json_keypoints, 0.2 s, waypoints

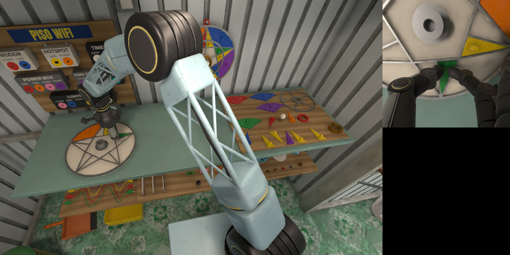R 650 453 35, 5 2 -100, 98 21 5, 6, tips 0 -16 175, 30 106 172, 0 13 177, -30 106 172. Base. Camera 17 189 724, 65 -13 -75, -19 -98 0
{"arm": {"points": [644.5, 450.8, 154.4, 637.7, 450.3, 33.9, 663.0, 455.6, 35.2], "thumb": [0.0, -16.5, 175.3], "index": [30.3, 106.1, 171.5], "middle": [0.0, 12.7, 177.1], "ring": [-30.3, 106.1, 171.6]}, "base": [0.0, 0.0, 0.000]}

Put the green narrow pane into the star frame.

{"arm": {"points": [644.7, 449.9, 154.4, 636.3, 449.6, 33.9, 664.3, 455.5, 35.3], "thumb": [0.0, -17.4, 175.3], "index": [30.3, 106.5, 172.0], "middle": [0.0, 13.8, 177.1], "ring": [-30.3, 106.4, 172.1]}}
